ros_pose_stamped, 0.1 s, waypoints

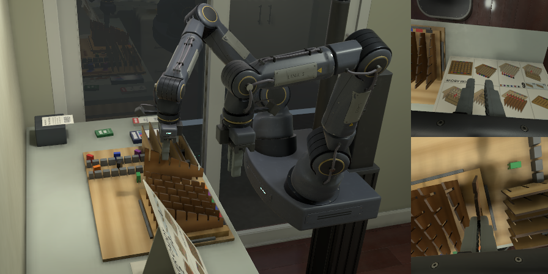R 459 -79 159, 7 -1 -100, -15 -99 0, 3. L 389 332 345, 0 0 -100, 1 100 0, 14. Base. Camera 780 1313 987, -27 -84 -47, -96 29 4
right_pose: {position: {x: 0.4592, y: -0.0793, z: 0.1590}, orientation: {x: 0.996, y: -0.076, z: 0.036, w: 0.001}}
right_gripper: {position: 0.0027}
left_pose: {position: {x: 0.3889, y: 0.3321, z: 0.3454}, orientation: {x: -0.003, y: -1.000, z: -0.001, w: 0.001}}
left_gripper: {position: 0.0140}
base: {forward: 0.0000, left: 0.0000, turn_left: 0.000}

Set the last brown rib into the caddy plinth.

right_pose: {position: {x: 0.4605, y: -0.0777, z: 0.1425}, orientation: {x: 0.999, y: -0.029, z: 0.039, w: -0.001}}
right_gripper: {position: 0.0002}
left_pose: {position: {x: 0.3887, y: 0.3316, z: 0.3455}, orientation: {x: -0.003, y: -1.000, z: -0.002, w: 0.001}}
base: {forward: 0.0003, left: 0.0009, turn_left: 0.000}
